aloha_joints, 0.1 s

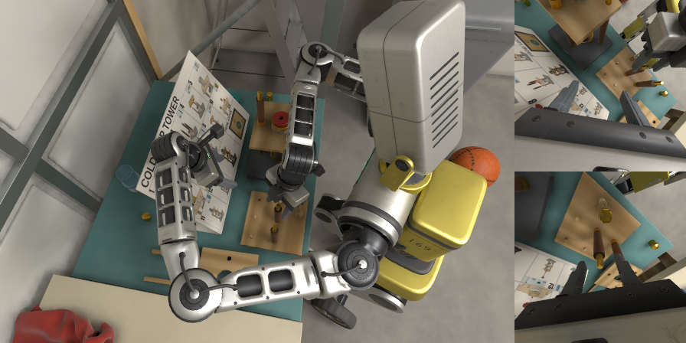R joints 96 -2 -88 112 -94 79 -134, 262 130 147, 9 24 -97, -94 34 0, 52. L joints 105 47 -94 94 -52 89 -74, 414 144 227, -25 -39 -88, -84 55 0, 76. Torso joints 284. Base. Camera 112 405 971, 28 -36 -89, -85 -53 -5
[1.839, 0.813, -1.636, 1.647, -0.910, 1.552, -1.285, 0.69, 1.678, -0.039, -1.535, 1.957, -1.645, 1.376, -2.344, 0.47, 0.284, 0.000, 0.000, 0.000]

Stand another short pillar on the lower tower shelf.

[1.839, 0.813, -1.635, 1.648, -0.910, 1.552, -1.285, 0.69, 1.620, -0.036, -1.617, 1.969, -1.737, 1.319, -2.334, 0.47, 0.284, 0.000, 0.000, 0.000]
